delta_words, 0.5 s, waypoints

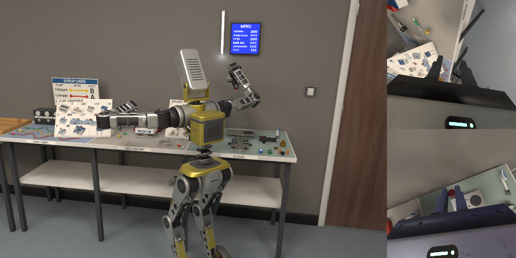R 334 365 2331, 21 77 60, 94 0 -33, 17. L -469 565 1923, -44 75 50, -26 43 -87, 39. Base. Camera 1591, 0 29 96, 100 -1 0

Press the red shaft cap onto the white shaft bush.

R left 193 down 9 near 58 ccw 22 close 17 L right 0 B500500500
